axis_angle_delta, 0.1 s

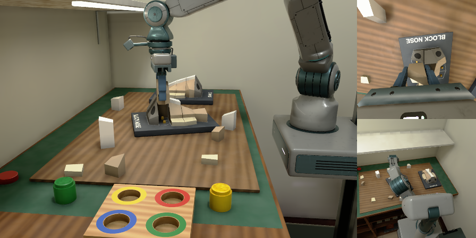R 544 184 118, -1 0 -100, 29 -96 0, 44. Base. Camera 372 1103 334, 13 -95 -30, -99 -13 0

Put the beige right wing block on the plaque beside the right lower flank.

position: 0.1 -0.1 -0.7; gripper: 3.4
base: 0.0 0.0 0.0
